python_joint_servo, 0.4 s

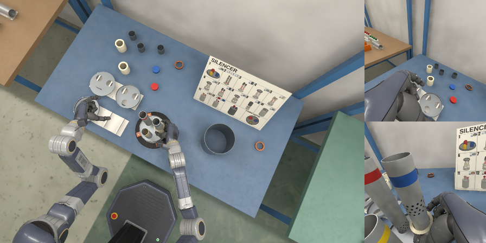R joints 9 41 -53 66 39 -38 52, 608 97 114, 0 72 -70, 100 -1 -1, 31, tips 15 14 125, 15 75 125, 6 45 63, -10 43 56, -22 41 51. L joints 10 41 11 113 -1 -101 46, 547 317 336, 52 -37 -77, -58 -82 0, 58, tips 15 3 124, 15 -96 125, 6 -43 74, -10 -40 66, -21 -39 59. Torso joints 589. Base. Camera 494 -79 1260, 16 7 -98, 45 -89 1
right.servo_j([0.153, 0.720, -0.926, 1.154, 0.674, -0.658, 0.907])
right.gripper.move(0.031)
right.move_thumb(0.015, 0.014, 0.125)
right.move_index(0.015, 0.075, 0.125)
right.move_middle(0.006, 0.045, 0.063)
right.move_ring(-0.010, 0.043, 0.056)
right.move_little(-0.022, 0.041, 0.051)
left.servo_j([0.176, 0.722, 0.186, 1.967, -0.024, -1.769, 0.807])
left.gripper.move(0.058)
left.move_thumb(0.015, 0.003, 0.124)
left.move_index(0.015, -0.096, 0.125)
left.move_middle(0.006, -0.043, 0.074)
left.move_ring(-0.010, -0.040, 0.066)
left.move_little(-0.021, -0.039, 0.059)
torso.move(0.589)
base.move(0.000, 0.000, 0.000)

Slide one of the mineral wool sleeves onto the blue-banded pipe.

right.servo_j([0.152, 0.718, -0.926, 1.153, 0.670, -0.656, 0.908])
right.gripper.move(0.036)
right.move_thumb(0.015, 0.010, 0.125)
right.move_index(0.015, 0.079, 0.126)
right.move_ring(-0.010, 0.044, 0.055)
right.move_little(-0.021, 0.041, 0.051)
left.servo_j([0.176, 0.722, 0.186, 1.966, -0.024, -1.768, 0.807])
left.gripper.move(0.057)
left.move_little(-0.022, -0.040, 0.059)
